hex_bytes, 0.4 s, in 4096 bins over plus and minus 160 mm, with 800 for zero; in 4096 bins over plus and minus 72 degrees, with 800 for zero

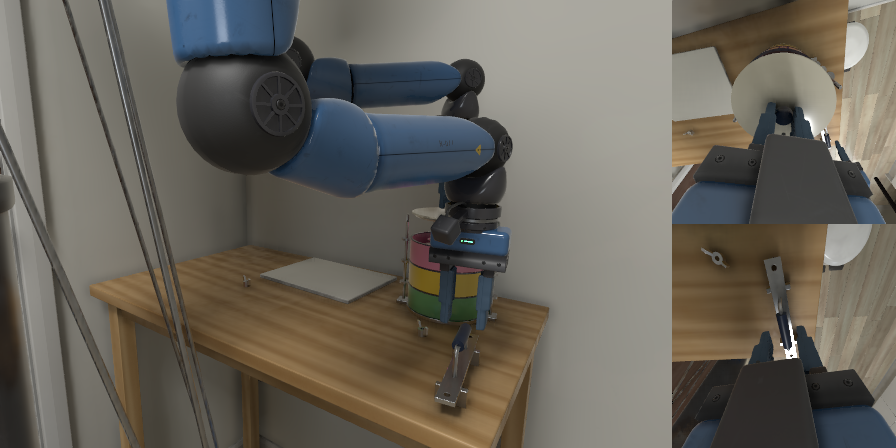R 178 220 514, 0 100 0, 89 0 -45, 36. L 226 100 762, -1 100 -1, 54 0 -84, 25. Base. Camera 317, 0 19 98, 100 -2 0

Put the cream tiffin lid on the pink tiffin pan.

8008008008008008009E78137F29517FE8087F1FFF800800800
